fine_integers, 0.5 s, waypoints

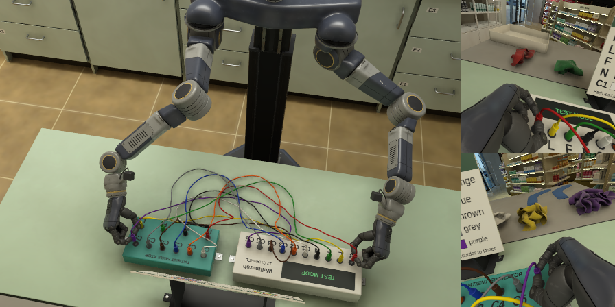R 719 -296 79, 30 66 -69, 91 -42 0, 2, tips 17 35 106, 18 58 108, 6 46 62, -10 43 55, -22 42 50. L 668 344 91, 31 -67 -67, -91 -42 0, 1, tips 18 -35 106, 19 -58 108, 6 -45 63, -10 -43 56, -22 -41 51. Base. Camera 1362 103 1427, -60 -10 -80, -18 98 1
71872,-29576,7945,-21533,-13767,-9161,157,1705,3501,10584,1836,5758,10796,648,4557,6189,-997,4313,5538,-2221,4245,5042,66836,34443,9129,21389,-13581,9395,107,1767,-3538,10589,1920,-5789,10770,637,-4500,6297,-981,-4267,5610,-2176,-4129,5088,0,0,0

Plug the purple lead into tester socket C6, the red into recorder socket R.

71835,-29412,7613,-21559,-13778,-9110,0,1836,4332,10165,1998,4962,10307,650,4559,6181,-1028,4246,5551,-2185,4253,5046,66831,34321,8797,21398,-13591,9381,0,1880,-4469,10100,2028,-4998,10294,638,-4432,6297,-1004,-4210,5591,-2122,-4084,5120,-21,-13,0
